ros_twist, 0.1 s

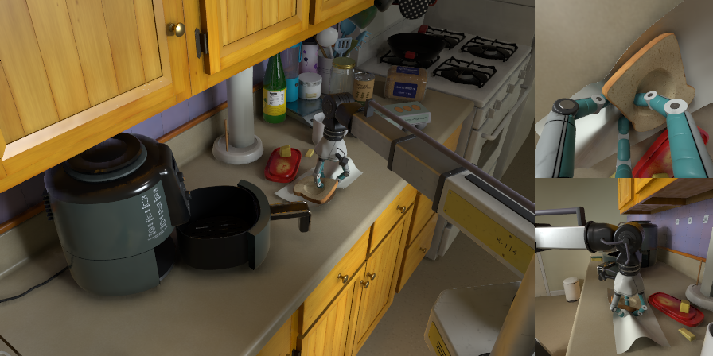R 712 270 15, -9 10 -99, 38 92 6, 35, tips 0 -26 144, 20 11 144, -23 13 144. Camera -451 610 881, 81 -11 -58, -14 -99 0

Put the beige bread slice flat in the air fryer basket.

twist: {linear: {x: 0.000, y: -0.001, z: 0.000}, angular: {x: 0.00, y: 0.00, z: 0.00}}
gripper: {position: 0.018}
thumb: {thumb_x: 0.000, thumb_y: 0.015, thumb_z: -0.001}
index: {index_x: -0.022, index_y: -0.014, index_z: -0.003}
middle: {middle_x: 0.011, middle_y: -0.003, middle_z: 0.000}
